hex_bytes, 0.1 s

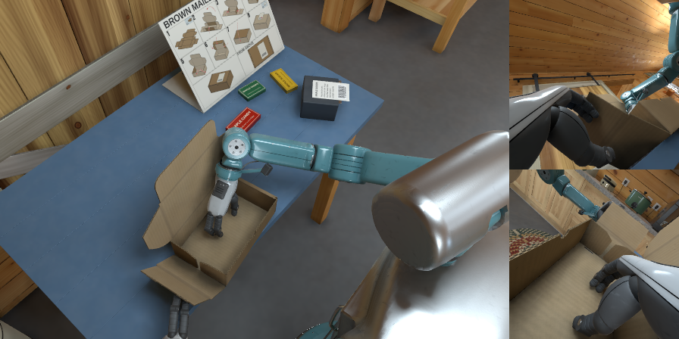R -44 985 515, 9 99 -9, -53 -2 -85, 55, tips 16 12 124, 21 82 125, 4 81 125. L -125 940 274, 5 25 97, -2 97 -25, 55, tips 15 -11 124, 21 -80 125, 4 -82 125. Base. Camera 1823, 3 82 57, 100 -3 0

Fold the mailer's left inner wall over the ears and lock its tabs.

8008008008008008005FA7F17F87FF8008008008008008007C376287477488F8336B9800800800800800800800800800800800800
